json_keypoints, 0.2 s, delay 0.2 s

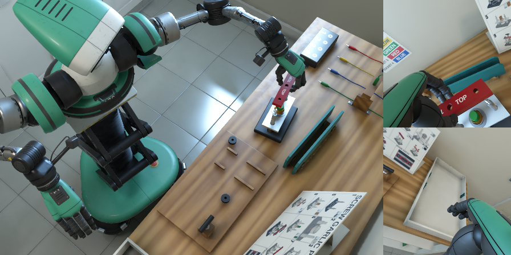R 457 -299 1168, 0 0 -100, 100 0 0, 96, tips 15 -12 123, 21 106 124, 4 106 125, -13 107 122, -28 104 102. L 516 466 1112, 1 0 -100, -94 -35 -1, 26, tips 15 -25 124, 23 -66 126, 5 -66 125, -10 -42 56, -22 -42 51. Base. Camera 935 -289 2223, -39 32 -86, 65 76 -2
{"right": {"points": [457.3, -298.5, 1288.2, 399.3, -298.5, 1168.2, 515.3, -298.5, 1168.1], "thumb": [15.0, -12.0, 123.1], "index": [21.1, 105.6, 124.2], "middle": [4.0, 106.3, 125.3], "ring": [-12.5, 106.7, 121.6], "little": [-28.1, 104.4, 102.2]}, "left": {"points": [513.9, 466.2, 1231.7, 494.4, 458.5, 1111.3, 537.1, 474.3, 1112.0], "thumb": [14.6, -25.4, 124.4], "index": [22.9, -65.8, 125.9], "middle": [4.7, -66.0, 125.0], "ring": [-10.0, -42.0, 56.1], "little": [-21.7, -41.6, 51.0]}, "base": [0.0, 0.0, 0.000]}

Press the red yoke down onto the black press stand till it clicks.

{"right": {"points": [457.1, -298.7, 1288.3, 399.1, -298.7, 1168.3, 515.1, -298.7, 1168.2], "thumb": [14.9, -12.0, 123.1]}, "left": {"points": [513.2, 468.5, 1228.4, 501.6, 460.6, 1108.2, 530.7, 471.2, 1108.7], "thumb": [18.6, -63.4, 108.4], "index": [20.5, -43.2, 117.8], "middle": [4.9, -47.4, 116.2], "ring": [-10.0, -43.0, 55.1], "little": [-21.0, -40.7, 51.7]}}
